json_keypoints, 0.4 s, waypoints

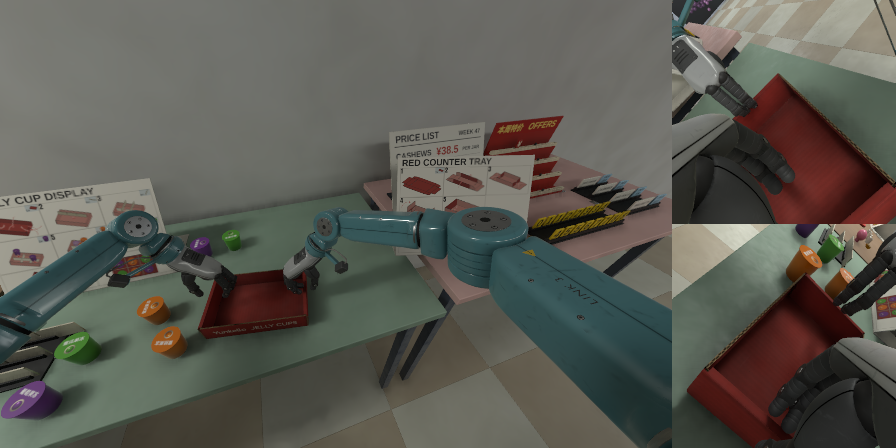R 512 41 865, 1 -13 -99, -4 99 -13, 19, tips 15 28 124, 21 65 125, 4 59 122. L 499 270 896, 0 8 -100, -2 100 8, 46, tips 15 -16 125, 21 -77 125, 4 -76 125. Base. Camera 146 -8 1387, 77 -7 -64, -9 -100 0
{"right": {"points": [509.9, 56.3, 983.8, 512.3, 22.0, 867.3, 510.9, 60.6, 862.4], "thumb": [14.9, 28.3, 124.4], "index": [20.6, 65.2, 125.4], "middle": [4.3, 59.4, 121.7]}, "left": {"points": [499.2, 260.0, 1015.3, 498.1, 302.9, 898.5, 499.4, 237.4, 892.9], "thumb": [15.1, -15.6, 124.7], "index": [21.1, -76.6, 125.5], "middle": [4.3, -76.2, 125.0]}, "base": [0.0, 0.0, 0.000]}

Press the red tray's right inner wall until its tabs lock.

{"right": {"points": [510.8, 54.7, 972.0, 512.4, 12.8, 856.8, 510.5, 63.2, 849.7], "thumb": [15.3, 29.0, 123.6], "index": [20.5, 65.0, 124.8], "middle": [3.3, 83.6, 131.0]}, "left": {"points": [501.2, 260.9, 1015.3, 500.1, 302.3, 898.1, 501.4, 237.5, 893.2], "thumb": [14.6, -16.4, 125.0], "index": [21.0, -76.9, 125.6], "middle": [4.3, -76.4, 125.1]}, "base": [0.1, 0.0, 0.000]}
